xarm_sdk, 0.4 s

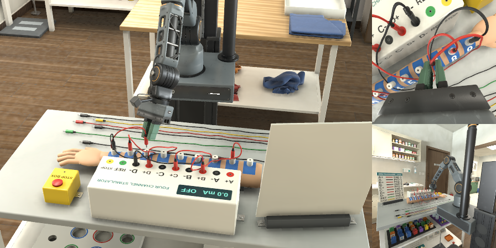R 588 -62 148, 48 -21 -85, -41 -91 -1, 10. Base. Camera 1871 183 1035, -83 -8 -54, -10 99 0
arm.set_servo_cartesian([588.1, -61.6, 148.3, -179.6, -31.9, -24.4])
arm.set_gripper_position(92)
base.move(0.0, 0.0, 0.0)

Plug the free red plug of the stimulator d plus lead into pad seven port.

arm.set_servo_cartesian([587.2, -61.5, 138.3, -179.6, -31.9, -24.3])
arm.set_gripper_position(0)
base.move(0.1, 0.0, 0.0)
